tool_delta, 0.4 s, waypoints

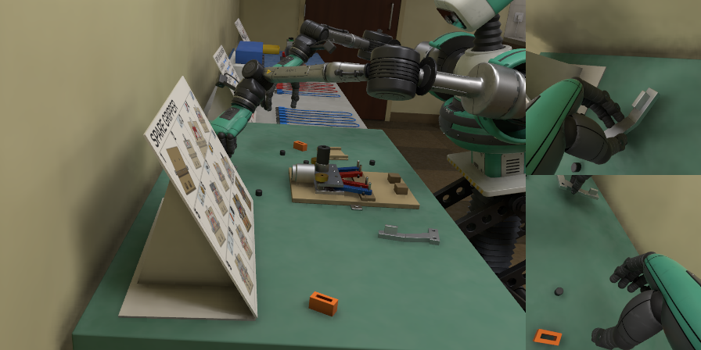R 68 318 1439, 0 100 1, -86 1 -50, 67, tips 15 6 125, 21 88 126, 4 88 126, -12 88 122, -28 90 109. L -79 400 1153, 0 100 1, 64 0 76, 13, tips 15 -31 124, 24 -60 125, 6 -60 125, -9 -41 58, -21 -40 53. Base. Camera 446, 2 35 94, 100 -5 0

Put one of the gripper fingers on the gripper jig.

R500500500500500500499t500501500i500499500m500500500r500500500 L499502494501500504487t501489497i499506498m500506498r499499498l500499498
